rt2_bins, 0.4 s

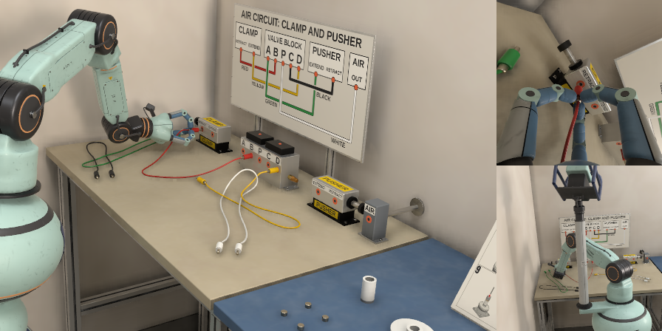R 620 364 52, 99 0 -16, 8 -87 50, 8, tips 0 -13 131, 10 5 132, -11 6 132. Base. Camera -370 -1398 671, 53 78 -34, 83 -55 4

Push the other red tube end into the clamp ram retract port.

0 131 127 127 128 128 128 255 128 128 128 128 128 128 128 128 128 128 128 128
